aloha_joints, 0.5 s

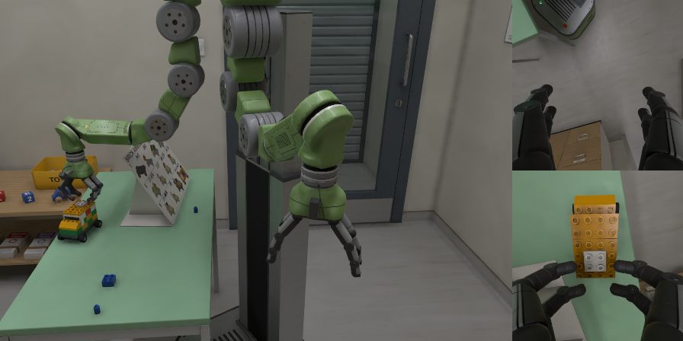R joints 35 -4 23 72 145 113 151, 395 -413 826, 0 3 -100, 73 -69 -1, 47, tips 18 -34 132, 18 28 130, -18 25 130, -18 -25 130. L joints 75 -27 83 62 73 -163 -50, 179 554 1067, 0 0 -100, -65 76 0, 126, tips 18 74 147, 18 -74 147, -18 -74 147, -18 74 147. Torso joints 834. Base. Camera 611 1027 1507, -50 -77 -40, -84 55 0
[1.302, -0.473, 1.448, 1.087, 1.283, -2.849, -0.877, 1.00, 0.018, 0.074, 0.147, 0.018, -0.074, 0.147, -0.018, -0.074, 0.147, -0.018, 0.074, 0.147, 0.618, -0.069, 0.403, 1.265, 2.523, 1.965, 2.640, 0.37, 0.018, -0.034, 0.132, 0.018, 0.028, 0.130, -0.018, 0.025, 0.130, -0.018, -0.025, 0.130, 0.834, 0.000, 0.000, 0.000]

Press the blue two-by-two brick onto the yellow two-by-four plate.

[1.302, -0.473, 1.446, 1.088, 1.282, -2.849, -0.877, 1.00, 0.018, 0.074, 0.147, 0.018, -0.074, 0.147, -0.018, -0.074, 0.147, -0.018, 0.074, 0.147, 0.617, -0.094, 0.455, 1.302, 2.471, 2.060, 2.592, 0.30, 0.018, -0.027, 0.130, 0.018, 0.026, 0.131, -0.018, 0.026, 0.131, -0.018, -0.026, 0.130, 0.834, 0.000, 0.000, 0.000]
